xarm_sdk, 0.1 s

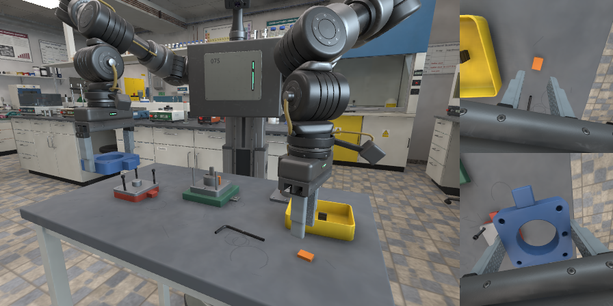R 568 -169 130, 0 0 -100, 98 -17 0, 92. L 614 255 61, 0 -1 -100, 93 -38 0, 36. Camera 987 234 267, -94 -27 -23, -27 96 0
right.set_servo_cartesian([568.2, -168.9, 130.0, 179.9, 0.1, 80.0])
right.set_gripper_position(710)
left.set_servo_cartesian([614.5, 254.9, 61.3, 179.9, 0.3, 67.7])
left.set_gripper_position(276)

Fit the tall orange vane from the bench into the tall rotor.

right.set_servo_cartesian([567.4, -168.5, 133.9, 180.0, 0.1, 80.0])
right.set_gripper_position(631)
left.set_servo_cartesian([615.3, 258.5, 59.0, 179.7, 7.9, 67.7])
left.set_gripper_position(245)
